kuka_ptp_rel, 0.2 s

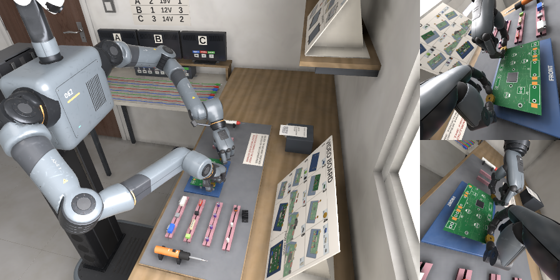R joints 47 36 -69 98 61 -46 -8, 517 40 842, 0 -1 -100, 28 96 -1, 4, tips 16 31 107, 25 59 109, 6 45 64, -14 43 56. L joints 29 67 -58 112 59 -36 1, 519 184 842, 1 1 -100, -64 77 0, 5, tips 15 -30 107, 25 -60 108, 6 -45 63, -14 -43 56. Torso joints 712. Base. Camera 751 -691 1653, -24 75 -61, 96 26 -6

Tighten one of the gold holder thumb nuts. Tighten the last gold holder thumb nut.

R: PTP_REL {A1 -6.64, A2 -1.60, A3 2.11, A4 3.21, A5 -21.05, A6 -3.66, A7 24.48}
R: GRIP(0.0)
L: PTP_REL {A1 6.69, A2 -0.55, A3 -1.82, A4 -5.12, A5 23.39, A6 -4.48, A7 -30.44}
L: GRIP(0.0)
SET_base({forward 0.0, left 0.0, turn_left 0.05})
